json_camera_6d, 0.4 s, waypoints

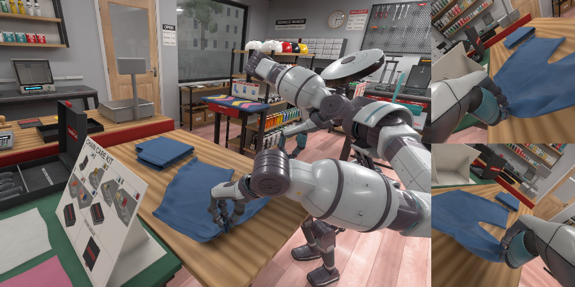R 301 53 891, -5 92 39, -84 -25 48, 0, tips 22 53 151, 29 72 154, 6 70 154. L 33 231 656, -4 92 40, 81 26 -52, 0, tips 22 -45 154, 32 -66 155, 6 -65 154. Base. Camera 572, 5 -92 -39
{"right": {"position": [0.301, 0.053, 0.891], "rotation": [-0.539, 0.308, -0.783, -0.841, -0.248, 0.481], "gripper": 0.000, "thumb": [0.022, 0.053, 0.151], "index": [0.029, 0.072, 0.154], "middle": [0.006, 0.070, 0.154]}, "left": {"position": [0.033, 0.231, 0.656], "rotation": [0.580, -0.303, 0.757, 0.814, 0.263, -0.519], "gripper": 0.000, "thumb": [0.022, -0.045, 0.154], "index": [0.032, -0.066, 0.155], "middle": [0.006, -0.065, 0.154]}, "base": [0.000, 0.000, 0.000]}

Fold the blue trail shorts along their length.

{"right": {"position": [0.256, 0.003, 0.904], "rotation": [-0.499, 0.320, -0.805, -0.865, -0.232, 0.445], "gripper": 0.000, "thumb": [0.025, 0.075, 0.141], "index": [0.029, 0.056, 0.147], "middle": [0.007, 0.061, 0.150]}, "left": {"position": [0.012, 0.205, 0.661], "rotation": [0.541, -0.307, 0.783, 0.840, 0.247, -0.484], "gripper": 0.000, "thumb": [0.025, -0.077, 0.141], "index": [0.029, -0.046, 0.146], "middle": [0.007, -0.057, 0.150]}, "base": [0.000, 0.000, 0.000]}
